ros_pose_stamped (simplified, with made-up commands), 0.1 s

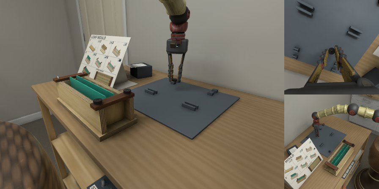R 805 257 83, 1 0 -100, -48 88 0, 24. Base. Camera 183 -218 325, 59 70 -40, 76 -65 -1
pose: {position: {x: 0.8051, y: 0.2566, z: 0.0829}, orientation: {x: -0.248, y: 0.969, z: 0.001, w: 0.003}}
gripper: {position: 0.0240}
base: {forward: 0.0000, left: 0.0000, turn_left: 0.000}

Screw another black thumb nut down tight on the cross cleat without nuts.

pose: {position: {x: 0.7806, y: 0.2736, z: 0.1100}, orientation: {x: -0.323, y: 0.946, z: 0.001, w: 0.003}}
gripper: {position: 0.0005}
